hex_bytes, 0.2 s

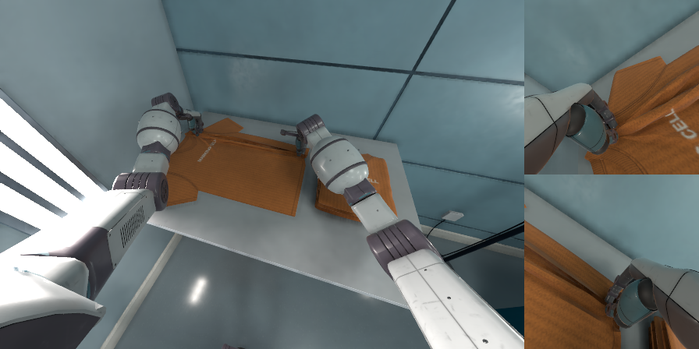R 187 602 678, -1 100 1, 28 -1 96, 0, tips 23 53 151, 31 70 154, 6 67 152. L -362 603 846, -1 100 1, -29 1 -96, 1, tips 22 -51 151, 30 -72 154, 7 -72 153. Base. Head 17 49. Camera 623, 0 75 66, 100 0 0

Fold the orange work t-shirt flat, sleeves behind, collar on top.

800800800800800800FFF8008008008027EA7EE800800800800800800800800800FFF80A7F17EF800800800800800800800800800800800
